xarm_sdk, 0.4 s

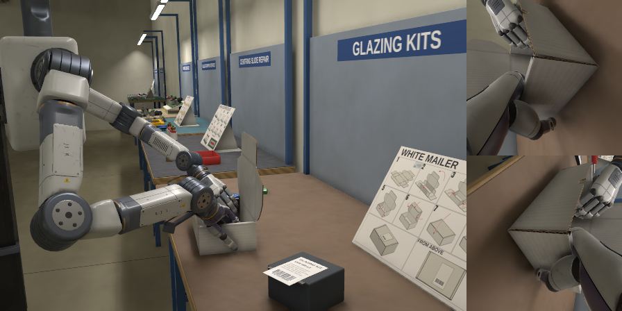R 446 -289 20, 53 -26 -80, 33 94 -9, 5, tips 15 36 123, 20 56 124, 4 56 124, -13 55 122, -27 56 109. L 545 -76 29, 54 -22 -81, 31 95 -6, 24, tips 15 -27 124, 21 -66 126, 4 -66 125, -13 -67 122, -28 -69 109. Base. Camera -102 -1285 480, 48 86 -18, 87 -49 -3
right.set_servo_cartesian([446.2, -288.7, 19.6, -173.9, 36.1, 164.0])
right.set_gripper_position(41)
right.move_thumb(15.0, 36.5, 123.3)
right.move_index(20.2, 56.0, 124.0)
right.move_middle(4.3, 56.3, 124.3)
right.move_ring(-12.9, 55.2, 122.0)
right.move_little(-27.0, 56.4, 109.1)
left.set_servo_cartesian([545.3, -75.9, 28.7, -175.9, 35.4, 164.6])
left.set_gripper_position(214)
left.move_thumb(15.4, -27.0, 124.5)
left.move_index(21.0, -66.4, 125.6)
left.move_middle(4.4, -66.0, 125.4)
left.move_ring(-12.7, -66.9, 121.8)
left.move_little(-27.6, -69.3, 109.4)
base.move(0.0, 0.0, 0.0)

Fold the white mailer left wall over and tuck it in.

right.set_servo_cartesian([447.4, -290.5, 14.2, -173.9, 36.4, 164.2])
right.set_gripper_position(0)
right.move_thumb(14.8, 51.7, 117.5)
right.move_index(20.2, 48.7, 121.4)
right.move_middle(4.1, 53.7, 123.5)
right.move_ring(-12.7, 53.5, 121.3)
right.move_little(-27.1, 56.7, 109.1)
left.set_servo_cartesian([548.7, -75.1, 27.7, -178.5, 35.6, 163.2])
left.set_gripper_position(215)
left.move_thumb(15.1, -26.6, 124.3)
left.move_index(21.4, -65.9, 125.4)
left.move_middle(4.5, -66.1, 125.5)
left.move_ring(-12.7, -67.1, 121.8)
left.move_little(-27.4, -69.6, 109.4)
base.move(0.0, -0.1, 0.0)
